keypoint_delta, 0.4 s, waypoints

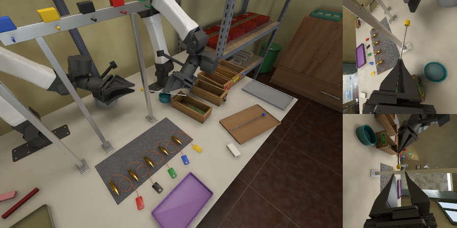R -166 383 498, 96 22 -19, 22 -97 -3, 26. L -36 406 505, -51 64 -57, -15 59 79, 3. Camera 1301, -1 74 67, 100 2 0

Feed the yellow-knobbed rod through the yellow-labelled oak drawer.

R509505500499499498499508499 L499500500501498497500503504
